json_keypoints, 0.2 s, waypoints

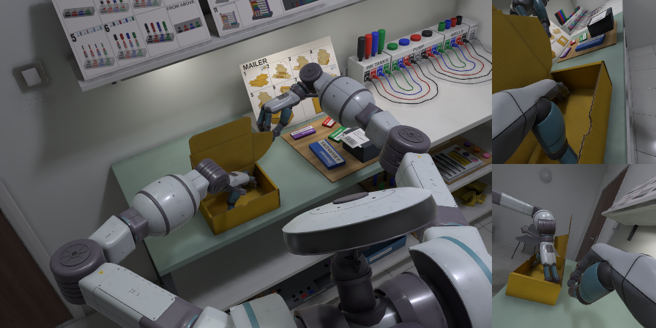R 916 -86 956, -24 41 -88, 4 91 41, 0, tips 21 50 152, 30 65 154, 6 63 154. L 782 76 811, -1 0 -100, -76 65 1, 119, tips 21 32 141, 30 -148 142, 6 -148 142. Base. Camera -269 260 1879, 75 -16 -64, -29 -95 -11
{"right": {"points": [944.6, -135.5, 1061.8, 915.2, -95.1, 952.3, 916.1, -76.9, 960.5], "thumb": [20.7, 50.2, 152.4], "index": [30.2, 64.6, 154.5], "middle": [5.6, 63.3, 154.3]}, "left": {"points": [783.1, 75.9, 930.5, 729.3, 121.1, 810.9, 835.5, 31.4, 810.1], "thumb": [21.3, 32.0, 141.2], "index": [30.2, -147.6, 141.6], "middle": [5.7, -148.3, 141.9]}, "base": [0.0, 0.0, 0.000]}

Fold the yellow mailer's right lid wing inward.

{"right": {"points": [939.0, -117.8, 1063.5, 908.9, -77.9, 953.9, 909.3, -59.8, 962.3], "thumb": [21.6, 52.3, 151.9], "index": [30.2, 61.9, 153.8], "middle": [6.2, 63.6, 153.9]}, "left": {"points": [784.6, 75.8, 921.8, 729.3, 122.4, 803.5, 835.1, 32.3, 800.2], "thumb": [21.5, 32.4, 141.0], "index": [30.2, -147.6, 141.5], "middle": [5.4, -148.5, 142.4]}, "base": [0.1, 0.0, 0.000]}
